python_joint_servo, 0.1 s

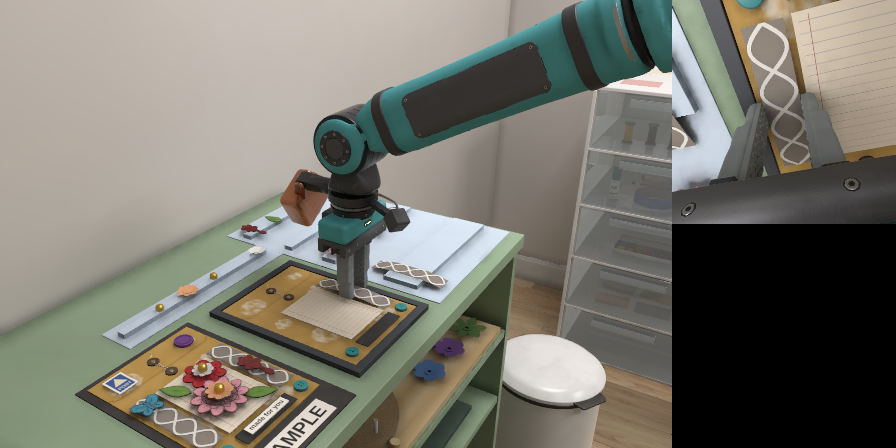R joints 10 -1 118 0 63 1, 598 -93 14, 0 0 -100, 19 98 0, 28. Camera 290 671 494, 36 -83 -42, -92 -39 -2
arm.servo_j([0.173, -0.023, 2.060, 0.001, 1.099, 0.021])
arm.gripper.move(0.028)

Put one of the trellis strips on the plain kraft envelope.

arm.servo_j([0.173, -0.021, 2.059, 0.001, 1.099, 0.021])
arm.gripper.move(0.022)
